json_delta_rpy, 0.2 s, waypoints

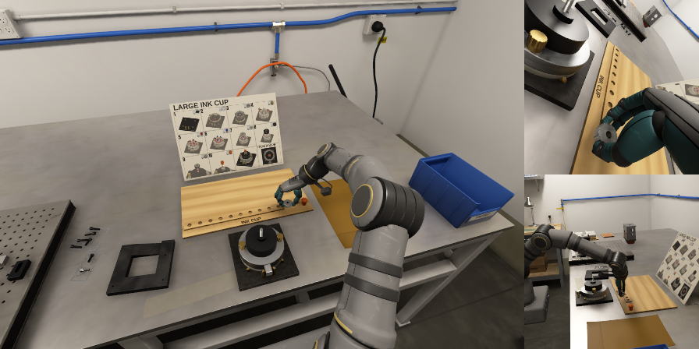R 532 -97 63, 1 0 -100, 35 94 0, 22, tips 13 23 104, 20 57 105, 5 58 105. Base. Camera 22 135 660, 73 -20 -65, -27 -96 0

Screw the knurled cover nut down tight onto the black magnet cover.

{"arm": {"position": {"x": -38.2, "y": 40.6, "z": 34.0}, "rotation": {"roll": 0.0, "pitch": 0.1, "yaw": 22.2}, "grip": 0.09, "thumb": {"thumb_x": 1.8, "thumb_y": 21.2, "thumb_z": -7.6}, "index": {"index_x": -1.4, "index_y": -10.8, "index_z": -3.0}, "middle": {"middle_x": -0.5, "middle_y": -11.7, "middle_z": -4.2}}, "base": {"forward": 0.1, "left": 0.0, "turn_left": 0.0}}
